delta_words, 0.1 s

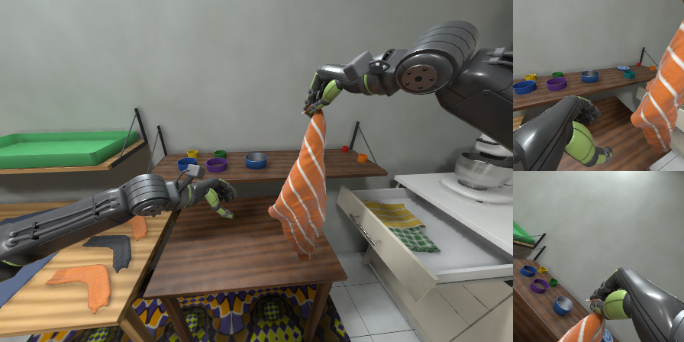R 136 61 451, -27 77 58, -33 -64 70, 0, tips 15 40 125, 22 52 126, 4 51 126, -13 47 121, -27 49 109. L -73 321 393, 63 77 11, -1 15 -99, 55, tips 15 -11 124, 21 -82 125, 4 -81 125, -13 -83 122, -27 -84 109. Base. Head -4 28. Camera 1460, 0 47 88, 100 0 0

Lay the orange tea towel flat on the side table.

R right 0t504536482i497479490m501490495r500500500l500501500 L right 14 up 6 away 9 tipnear 2 tipright 5 close 1i500500500m500500500r500500500l500500500 B500500500 E500499
